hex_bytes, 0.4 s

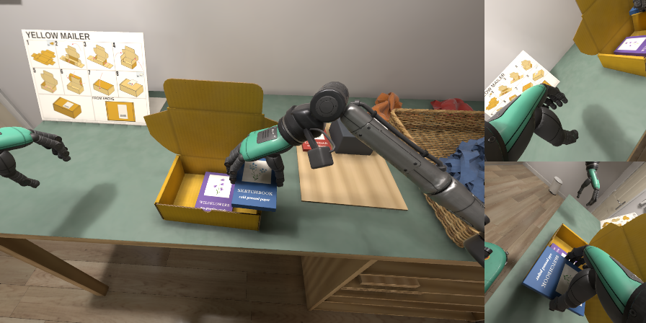R 30 378 296, 0 100 0, -99 0 13, 85, tips 15 -5 124, 21 95 125, 4 96 125, -12 96 121, -28 94 108. L -424 359 312, 6 99 13, -44 15 -89, 60, tips 15 -9 124, 21 -84 125, 4 -84 125, -13 -85 121, -27 -87 109. Base. Head 0 41. Camera 1319, 0 73 68, 100 0 0

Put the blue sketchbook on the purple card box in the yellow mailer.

7DEB87836800800800444800800800800800800800800800800800800800800800800800800800800800605800800800800800800800800800800800800800800800800800800800800
